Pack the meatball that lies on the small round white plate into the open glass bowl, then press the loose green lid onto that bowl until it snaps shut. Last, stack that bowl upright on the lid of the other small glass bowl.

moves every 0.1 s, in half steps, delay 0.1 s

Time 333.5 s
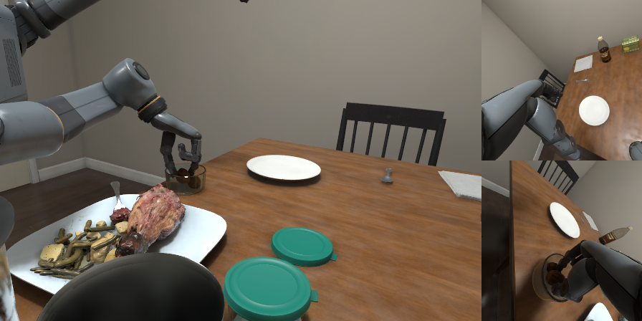C518 R469562417506598484596499528013t516525624i525565625m506544569r487541561e422525329 L487467447499600500404499471096t517513622i529394623m506393625r482393621e403451497

hold
hold
hold
hold
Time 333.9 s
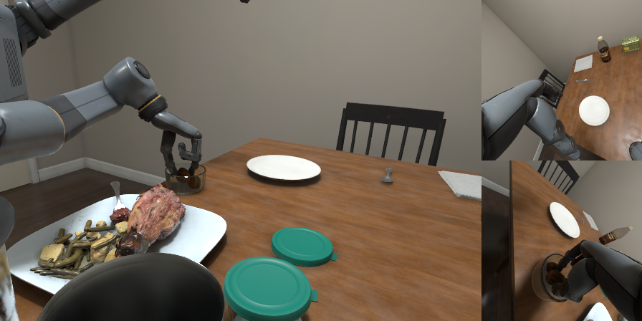C518 R469562417505598483596500528013t516525624i525565625m506544569r487541561e422525330 L487467447499600500404499471096t517513622i529394623m506393625r482393621e403451497

Rt500502499i500498499
Rt500501500i500499500
Rt500499500i500501500
Rt500498500i500502500
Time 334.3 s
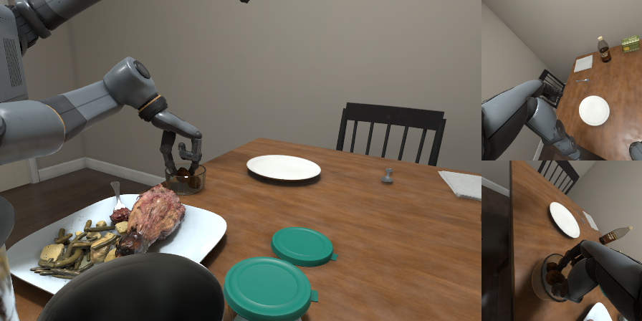C518 R469562417505598483596500528014t516524624i525566625m506544569r487541561e422525330 L487467447499600500404499471096t517513622i529394623m506393625r482393621e403451497

Rt500498500i500503500
Ri500504500m500500502r500500502
Rm500500503r500499503
Ri500503500
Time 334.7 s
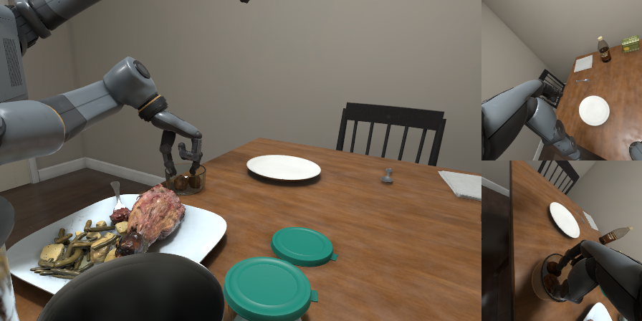C518 R469562417505598483596500528017t516522624i525569625m506544570r487541562e422525330 L487467447499600500404499471096t517513622i529394623m506393625r482393621e403451497

hold
Rt501500500i500502500
hold
hold
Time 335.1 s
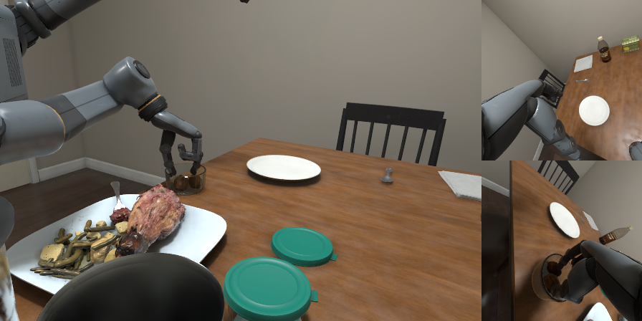C518 R469562417505598483596500528018t516522624i526570625m506544572r487540564e422525330 L487467447499600500404499471096t517513622i529394623m506393625r482393621e403451497

hold
R500478498
R503454496
R514436486502498500500i500499500m500500501r500500501
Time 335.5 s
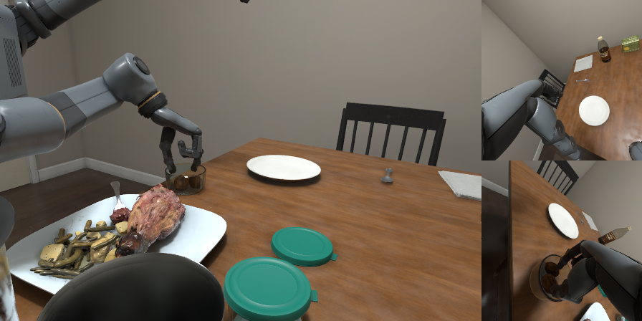C518 R470559417505598483596500528019t517522624i526571625m506544572r487540564e422525329 L488467447499600500404499471096t517513622i529394623m506393625r482393621e403451497

R530430472504496501500m500500502r500500502
R549446453504492503500t500501500m500500502
R563468438506490503500i500499500m500500502
R571484431506492501500r500500501
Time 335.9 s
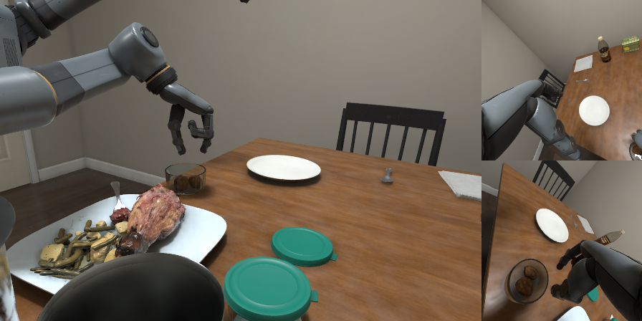C518 R478546409505599486595500533018t517523624i526570625m506544574r487540566e421517325 L487467447499600500404499471096t517513622i529394623m506393625r482393621e403451497

R573494430506492501500
R573500430506492501500e474470470
R573502432506492501500
R573500432506492501500
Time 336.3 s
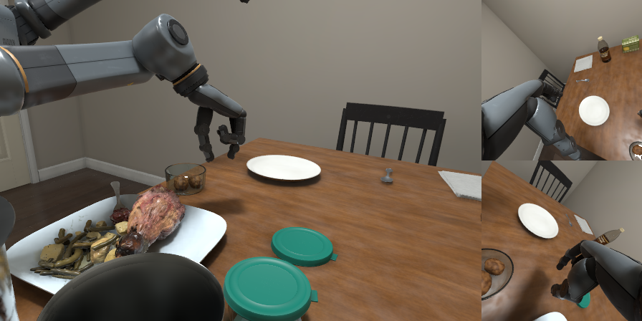C518 R494545393504599491592500539017t517523624i526570625m506544575r487540566e415510317 L487467447499600500404499471096t517513622i529394623m506393625r482393621e403451497

R573500430506492499500
R573502430506492499500
R571504429506490501500
R573504432506490501500
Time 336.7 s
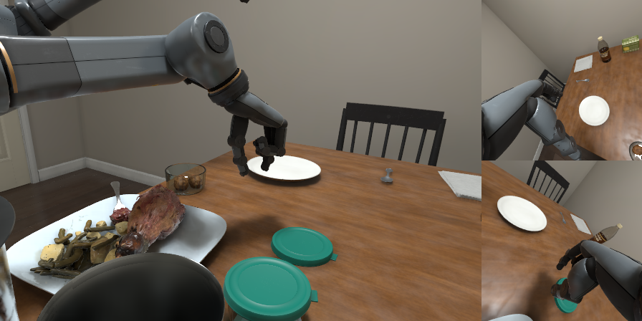C518 R510546378504600496589499545017t517523624i526570625m506544575r487540566e414508315 L487467447499600500404499471096t517513622i529394623m506393625r482393621e403451497

R570510433506492501500
R561526440506492501500
R550542451504492499500
R530546472502496498500
